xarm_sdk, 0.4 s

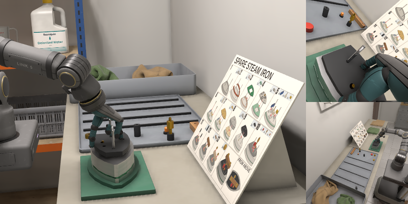R 393 -313 82, -17 7 -98, 95 28 -14, 46, tips 14 2 105, 12 84 105, 6 38 52. Base. Camera 355 -1471 467, 13 96 -24, 99 -15 -4
arm.set_servo_cartesian([392.7, -312.7, 82.0, -171.6, -6.5, 105.5])
arm.set_gripper_position(489)
arm.move_thumb(13.9, 2.0, 104.9)
arm.move_index(12.5, 84.4, 105.2)
arm.move_middle(5.6, 37.6, 52.5)
base.move(0.0, 0.0, 0.0)

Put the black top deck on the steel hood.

arm.set_servo_cartesian([392.4, -311.3, 88.4, -164.7, -1.7, 105.0])
arm.set_gripper_position(441)
arm.move_thumb(13.7, 5.1, 105.1)
arm.move_index(12.4, 84.2, 104.3)
arm.move_middle(5.6, 37.7, 52.5)
base.move(-0.1, 0.0, 0.0)
